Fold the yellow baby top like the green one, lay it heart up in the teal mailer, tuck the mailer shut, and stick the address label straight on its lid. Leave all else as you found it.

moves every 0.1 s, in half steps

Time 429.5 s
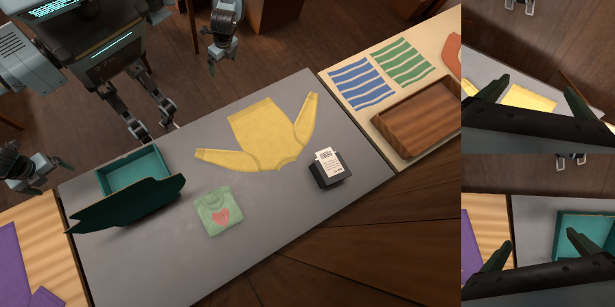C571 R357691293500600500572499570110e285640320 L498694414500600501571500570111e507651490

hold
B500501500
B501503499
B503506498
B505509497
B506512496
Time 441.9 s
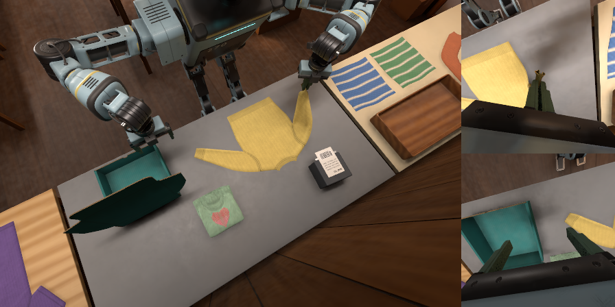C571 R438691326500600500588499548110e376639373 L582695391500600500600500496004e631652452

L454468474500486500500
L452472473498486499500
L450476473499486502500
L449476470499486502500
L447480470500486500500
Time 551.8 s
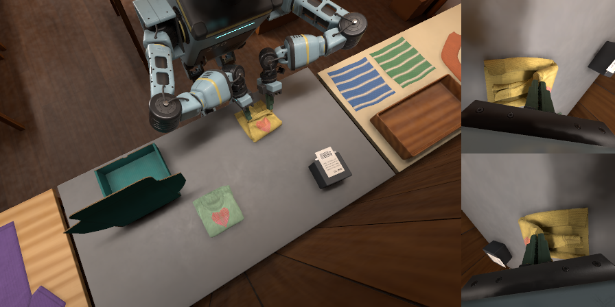C571 R526721367535584459465553577003e454656337 L551722381518584449547448429004e615657425

R491520516493500496500 L491520516493500496500e488516485
R491520516494500498500e518516502 L491520514493498496500e487512483
R491520514494502498500e518514502 L492518512492498497500
R492520512493502496500e516520503 L494518513494498498500
R492520512495500496500e513520504 L492518510495500496500
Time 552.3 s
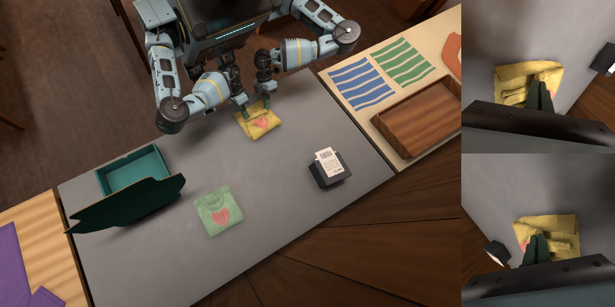C571 R524726371537580453467558574003e458661338 L549727385521581445546442433004e612661422

R492518512496500499500 L492518510495500496500
R494516511496500499500 L493516508494500498500
R495516509496502499500 L496514507496500499500
L498510506
R497504501498500499500 L499504502
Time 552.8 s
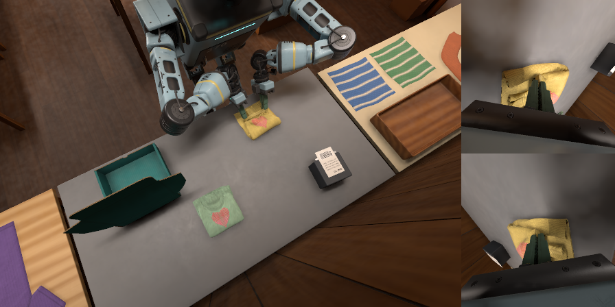C571 R523730373538578451468561573003e461665339 L547731386522578442545439435004e610665420

hold
hold
hold
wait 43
R499500502497502497500 L501500504495498496500
R497500503493502496500 L500500506491498495500
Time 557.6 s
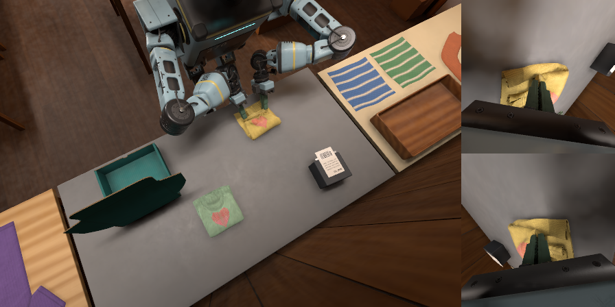C571 R523730373539577450469562572003e461666339 L548731387523578441545438436004e609666419

R496500507491502495500 L497500508489498494500
R496498507489502494500 L497498509489498494500
R496498507489502494500 L499498510488498492500
R496498507490502492500 L499498510488498492500
R496498507489502494500 L497498509489498494500
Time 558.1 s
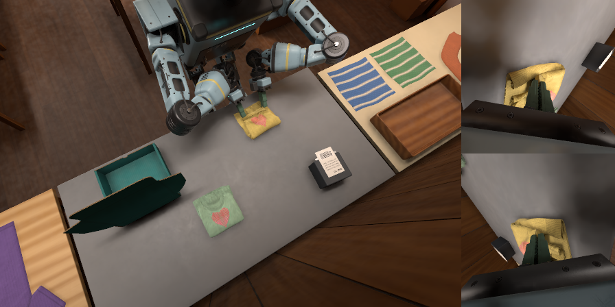C571 R522730375542570442473570566003e466669341 L547730389528569434542429443004e605670416

R494498504491502495500 L497498508491498495500
hold
L502500501498500499500
hold
L500500500
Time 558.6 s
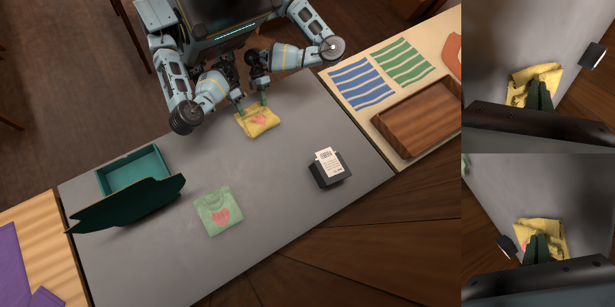C571 R521729375543567439476573563003e468671341 L547730390530566431541426447004e603671415

R500500500
hold
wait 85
R500500500500500500506 L500500500502500501510
R500500500501500503510 L500500500504502501500
R500498500503498503500 L502498501503502503500
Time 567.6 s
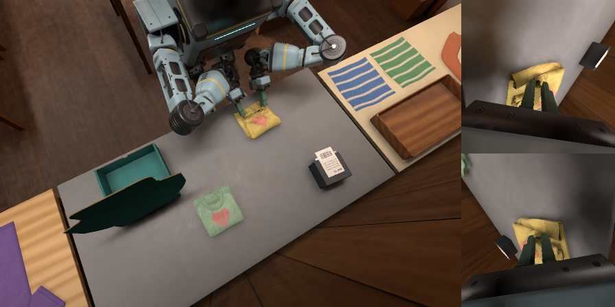C571 R521729376543568440475573564013e468671341 L547730390529567432541427445014e604671415

R500498500503498503503 L502498501505500504503e505488504
R500498500504500501500 L500500500505500504500
R500498500506500502500 L498498499506502502500
R499498502507498504500 L497498503507502504500
R498498506509498505500 L496498507508500507500
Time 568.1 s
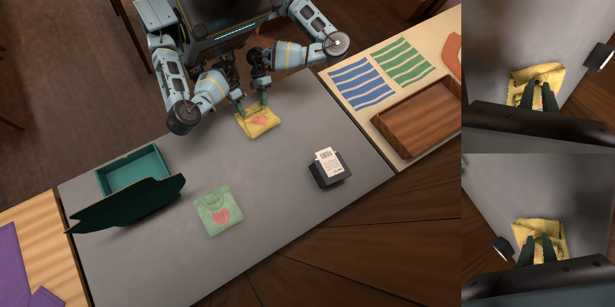C571 R521729376541572444472568567016e465669340 L546730390526572436543432441017e606668417

R495498509513500506500e489486494 L495498509512500508500
R493498508515500507503 L494498511515502507503
R492496510516500508500 L494496511514502509500
R494496511518498508500 L494496511516500509500
R494496511518498508500 L494496511518500510500
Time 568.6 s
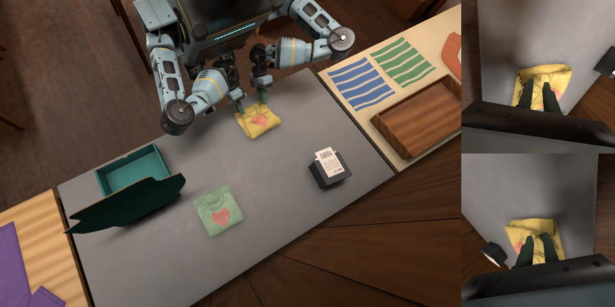C571 R519728379536582456467556576019e461666339 L545729393519582446548444432020e609666420

R492496510518500510500 L496496511517500512500
R492494510518500508500 L498496512517500512500
R493494508520502509503 L499494510517496512503
R492494506519510506500 L499492508515490513500
R492492506518516504500 L501492509512484515500
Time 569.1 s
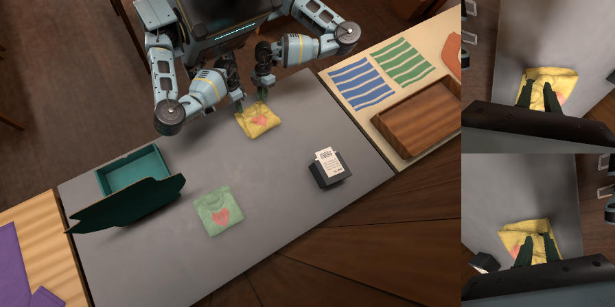C571 R517726381529591469468539586022e455664338 L544727396511591460557461428023e614665424

R490490505518518502500 L503492509510482514500
R491490503519520500504 L505490510510482514504
R489490501518520502500 L505488510512480515500
R489488501518520502500 L505488510511478516500
R489488501518520502500 L503490509511478516500e516496520
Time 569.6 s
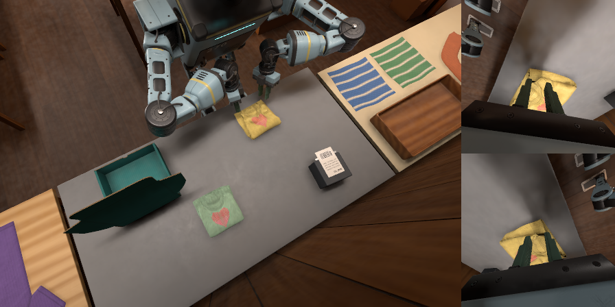C571 R514723382523595481485523596026e449664337 L546724399504595470574478437027e619665430

R489492501518522502504 L503492509511480516504
R490494499518522502500 L504494508512480515500
R492496497518522502500e472496497 L504496508512478515500
R493498496516524501500e480498502 L504496508509474511500
R495498496512526502500 L504498506506474508500
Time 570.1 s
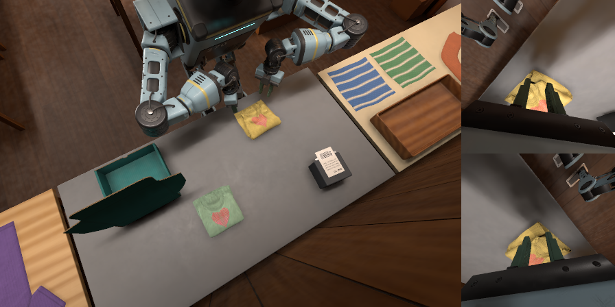C571 R512722381519598492506507600030e442664337 L546723401497598479588493453031e622665435

R495498496510528501500 L505500504506472508500
R495500496508528503503 L505500504506472506503
R495500496508528503500 L505498504506472506500
R495498496510528501500 L506498502506472506500
R496498494510528501500 L506500500506472506500
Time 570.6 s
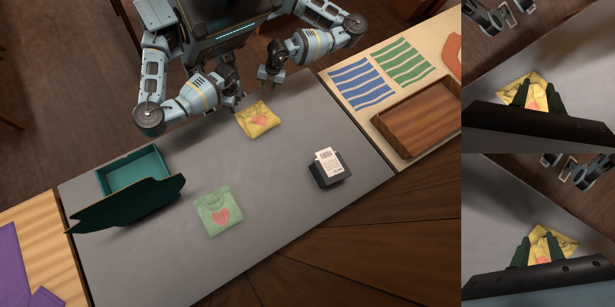C571 R510722380517599496532499595033e440666337 L548723402495599484597501477034e623667437

R497500495508528503500 L506500500506472506500
R497500495508528503500 L506500500506472506500
R497500495508526501503 L506500500504474506503
R497500495508526501500 L506500500504474506500e506498508
R497500495509526503500 L507498498506474506500
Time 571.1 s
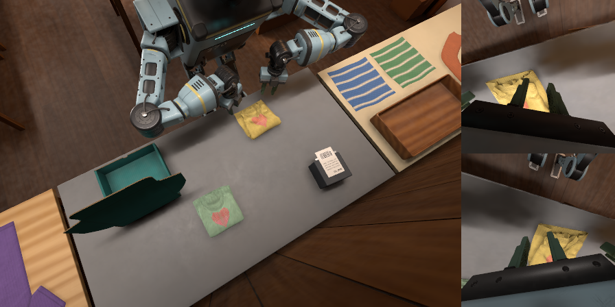C571 R510722379515599499554493584036e437668337 L550723402493599487600507503037e624668439

R499500496509524503500e496498501 L507498498506476506500
R500500494508524501500 L507500498504476506500
R499498496506524500500 L507500498504476506500
R499498496506522502503 L505500497504478506503
R500500494508522503500 L506500496504480506500
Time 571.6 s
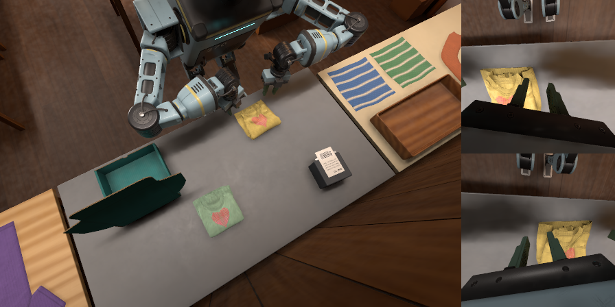C571 R510721378513599503571488569039e436668337 L551722401490599490596512524040e626669441

R502502494508520503500 L506500496504480506500
R502500494506520500500 L506500496504480506500
R502500494504518499500 L505500497505480504500
R502500494506516502500 L505500497503482503500
R501500496506516502500 L503500497503484503500
